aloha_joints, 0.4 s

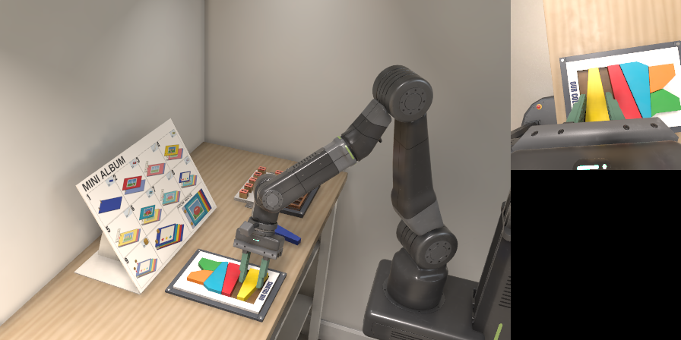R joints -34 27 96 23 46 114, 440 266 29, 3 37 -93, 100 -6 0, 35. Torso joints 306. Base. Camera 111 1247 906, 28 -83 -48, -94 -35 5
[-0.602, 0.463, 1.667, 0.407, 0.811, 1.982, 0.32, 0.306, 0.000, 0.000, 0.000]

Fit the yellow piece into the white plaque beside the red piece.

[-0.600, 0.464, 1.667, 0.408, 0.812, 1.980, 0.46, 0.306, 0.000, 0.000, 0.000]
